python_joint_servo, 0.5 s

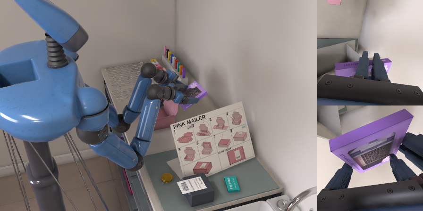R joints -31 28 123 -18 -85 25, 617 26 363, 91 18 -38, -9 97 25, 88. L joints -14 32 126 -11 -106 -85, 623 118 350, 80 -2 -60, 60 -2 80, 13. Torso joints 707. Base. Camera -113 -1244 1238, 34 77 -54, 91 -42 -2
right.servo_j([-0.540, 0.489, 2.144, -0.320, -1.477, 0.435])
right.gripper.move(0.088)
left.servo_j([-0.251, 0.562, 2.201, -0.185, -1.847, -1.491])
left.gripper.move(0.013)
torso.move(0.707)
base.move(0.000, 0.000, 0.000)

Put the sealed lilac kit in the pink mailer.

right.servo_j([-0.544, 0.490, 2.142, -0.310, -1.470, 0.441])
right.gripper.move(0.086)
left.servo_j([-0.255, 0.562, 2.198, -0.180, -1.845, -1.487])
base.move(0.001, 0.009, 0.020)
